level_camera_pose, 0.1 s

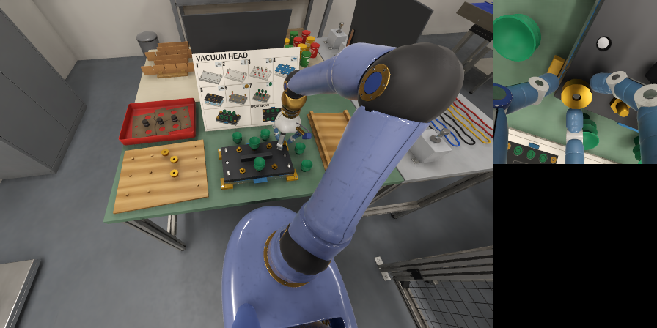R 143 572 471, 0 100 1, -100 1 -9, 35, tips 0 -26 147, 22 13 147, -22 13 146. Base. Head -9 57. Camera 635, 0 84 54, 100 0 0
R536643368500600501400501491035t500500500i500500500m500500500 B500500500 E500500

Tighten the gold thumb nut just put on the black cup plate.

R536643368500600500417500444035t500501500i499500500 E500499
